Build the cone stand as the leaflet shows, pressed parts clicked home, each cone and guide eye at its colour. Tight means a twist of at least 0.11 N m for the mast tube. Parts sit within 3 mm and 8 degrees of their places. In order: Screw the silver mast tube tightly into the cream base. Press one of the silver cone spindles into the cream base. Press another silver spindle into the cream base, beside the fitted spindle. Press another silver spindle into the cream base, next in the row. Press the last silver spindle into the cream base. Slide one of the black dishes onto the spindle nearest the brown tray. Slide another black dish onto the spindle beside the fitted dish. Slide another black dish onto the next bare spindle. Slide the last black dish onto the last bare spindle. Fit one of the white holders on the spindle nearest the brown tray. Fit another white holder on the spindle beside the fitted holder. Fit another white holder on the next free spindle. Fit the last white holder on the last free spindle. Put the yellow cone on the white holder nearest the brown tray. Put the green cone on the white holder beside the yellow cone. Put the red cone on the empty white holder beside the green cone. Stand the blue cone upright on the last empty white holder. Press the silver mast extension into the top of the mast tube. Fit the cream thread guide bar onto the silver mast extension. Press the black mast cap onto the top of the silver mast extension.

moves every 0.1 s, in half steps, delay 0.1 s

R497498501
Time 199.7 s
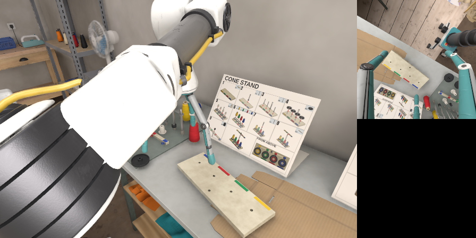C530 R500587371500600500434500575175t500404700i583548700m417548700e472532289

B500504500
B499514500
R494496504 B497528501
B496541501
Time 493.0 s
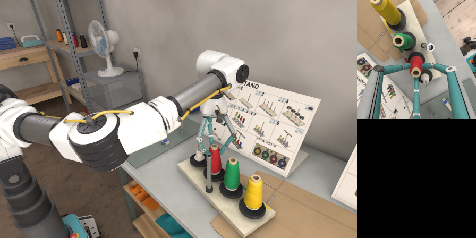C530 R526623408502600500409502542033t500476698i519512698m480512699e459566348

Rt500498500i501501500m499501500
Rt500498500i502501500m498501500
Rt500494500i506503500m495503500
Rt500489501i511506501m490506501
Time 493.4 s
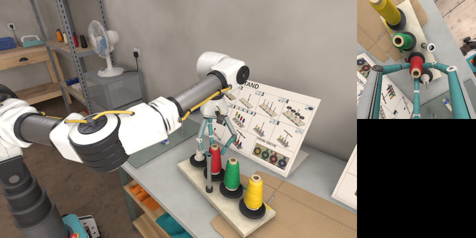C530 R526624408502600500409502542039t500473698i522513699m478513699e459566348

Rt500489501i511506501m490506501
hold
hold
hold
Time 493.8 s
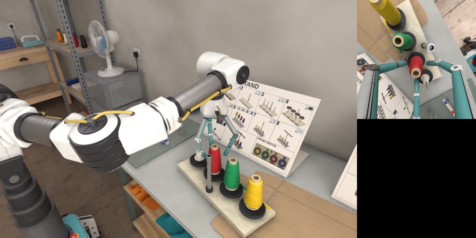C530 R526624408502600500409502542064t500461699i533519700m467519700e459566348

R496494500m499500500
R496480500
R497460501
R497428505
R496404513501498498500e510468525
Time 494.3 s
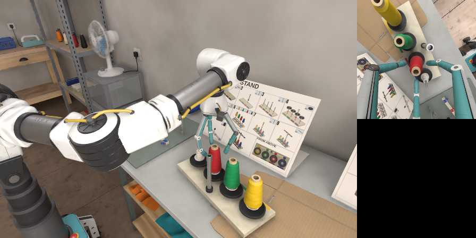C530 R526618408502600500409502542064t500461699i533519700m467519700e459564349

R494396539502494496500e514460536
R493402565503488495500
R493424599506482492500
R492442618507478490500
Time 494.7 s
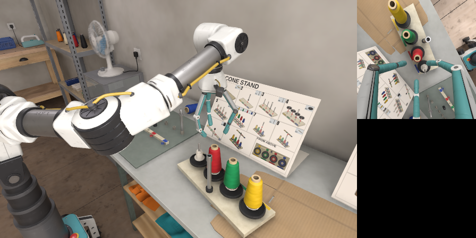C530 R526604415504600502408503538064t500461699i533519700m466519700e460559354

R491456629508478488500
R491460633508476488500
R492464636506476487500
R492464636506476487500
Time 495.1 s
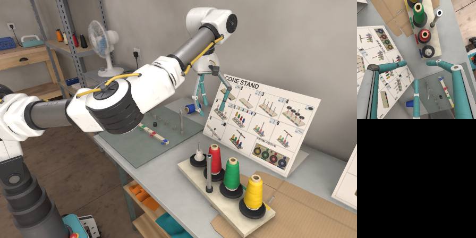C530 R525595440510599508403508523064t500461699i533519700m466519700e465554370

R491464633506476487500
R491462633506478487500
R491462633506478487500
R491464635507478486500
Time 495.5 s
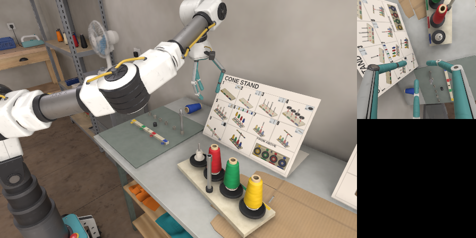C530 R525590461515598512402514512064t500461699i533519700m466519700e466551382

R491464635505476485500
R491466633505476485500
R491470635505478485500
R492480636505478485500
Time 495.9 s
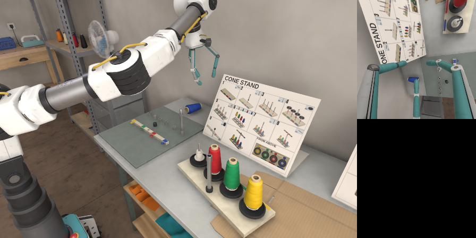C530 R524584488521596518403522497064t500461699i533519700m466519700e464546404

R492496636503476484500
R491514633504476482500
R491540629504476482500
R492560618504476482500
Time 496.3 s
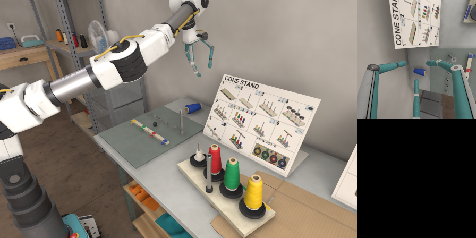C530 R523586511527594523406531484064t500461699i533519700m466519700e460546422

R494582606502476481500
R493596594502478481500
R492606587502478481500
R491610582502478483500
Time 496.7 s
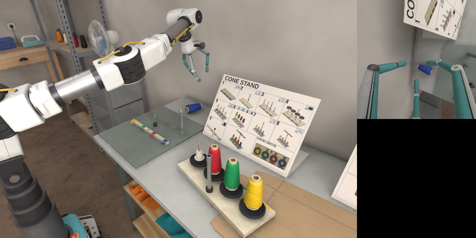C530 R523599527532591527412539473064t500461699i534519700m466519700e458551429

R492612581502478483500
R493612579502480483500
R493610574502480483500
R492604567502482483500
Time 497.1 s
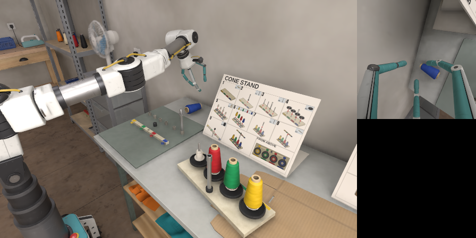C530 R523618541537587532420547463064t500461699i534519700m466519700e456561437

R495590548502486487500
R495574529502492492500
R496552513
R496538505
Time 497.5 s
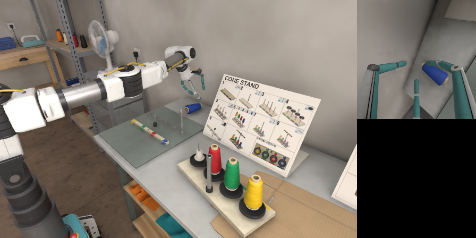C530 R523634550540585535427552457064t500461699i534519700m466519700e452570444

R496522500
R496514498
R496506498
hold
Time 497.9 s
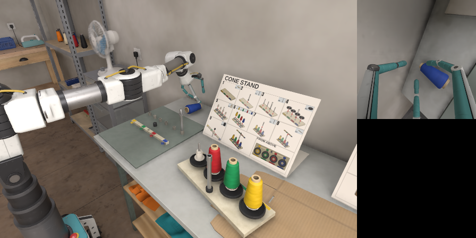C530 R523639550540584535427553457064t500461699i534519700m466519700e452573445

hold
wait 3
R495496497
hold
R495496496
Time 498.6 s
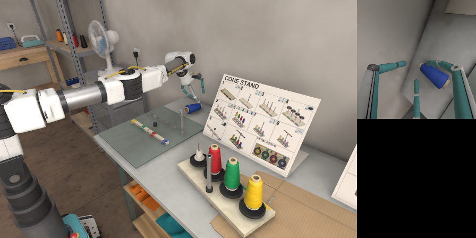C530 R523639550540584535427553457064t500461699i534519700m466519700e452574445

hold
hold
hold
R496502500497498496500
R493508501492496494500
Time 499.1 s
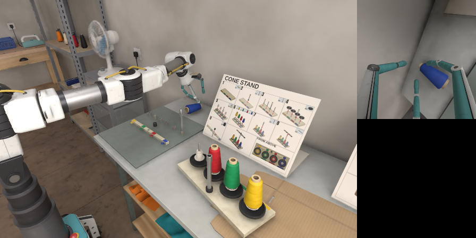C530 R523639550540584535427553457064t500461699i534519700m466519700e452574444

R492516503488494492500
R489524504488494492500
R493534501492496494500
R494542499
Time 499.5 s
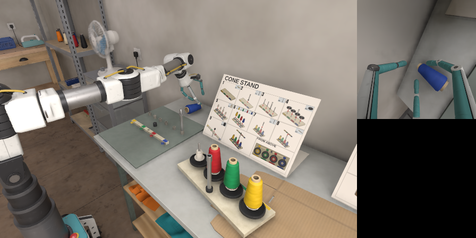C530 R522642550543585532431553451064t500461699i534519700m466519700e450574447

R496542498
R496538498
R496524498
hold
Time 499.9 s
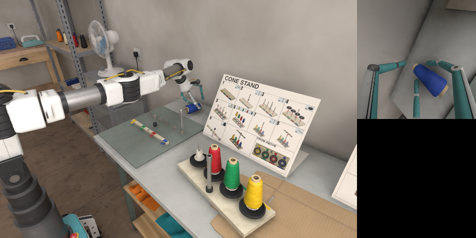C530 R522650550543585531431553450064t500461699i534519700m466519700e449578449

hold
hold
R494496499503506499500
R494494499505512498500
R494492499511520496500
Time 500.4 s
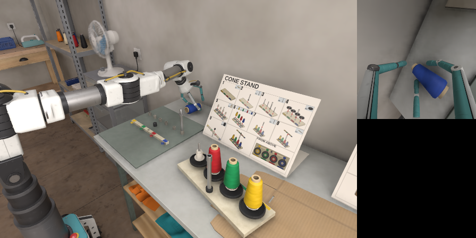C530 R522651550544585531431553451064t500461699i534519700m466519700e449578449

R494492499513526495500
R494492499516532494500
R493490501518536495500
R493488501520540496500
